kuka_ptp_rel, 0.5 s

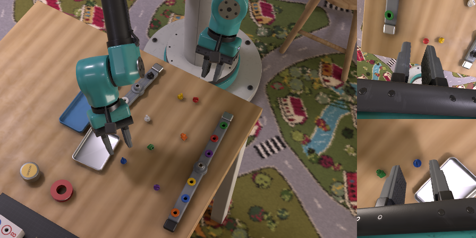R joints -5 59 69 -5 22 152, 858 -156 66, 50 31 -81, 53 -85 0, 38. L joints -17 39 116 -83 19 75, 663 49 139, 44 -11 -89, -29 -96 -2, 20. Camera 1473 47 1301, -50 -5 -87, -13 99 2

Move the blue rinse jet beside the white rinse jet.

R: PTP_REL {A1 -0.08, A2 4.46, A3 -5.98, A4 1.39, A5 1.74, A6 -1.71}
R: GRIP(25.0)
